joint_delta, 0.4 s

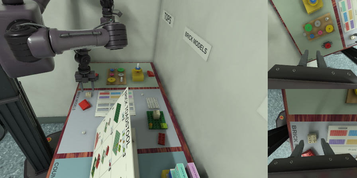R joints 93 14 -115 124 -68 -10 125, 277 -30 53, 0 0 -100, 95 -31 0, 53. L joints 133 32 -126 94 -77 34 94, 515 201 291, 0 0 -100, -78 -63 0, 25. Torso joints 717. Base. Camera 146 -841 642, 40 70 -59, 88 -47 4

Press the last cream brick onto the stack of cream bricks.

R486498487491508485491493 L499499500499500500500500 B500500500
